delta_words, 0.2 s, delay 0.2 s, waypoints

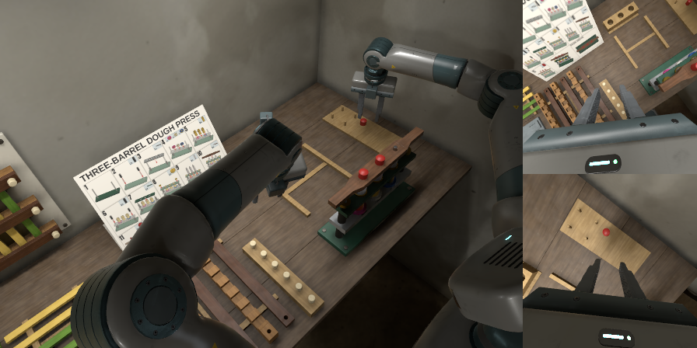R 311 872 1023, 6 99 13, 93 -1 -36, 46. L -31 684 549, -10 93 36, 96 0 28, 47. Base. Camera 997, -5 75 66, 100 6 0

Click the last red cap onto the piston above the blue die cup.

R right 12 down 65 away 86 tipaway 3 ccw 3 tipright 1 L right 0 B500500500
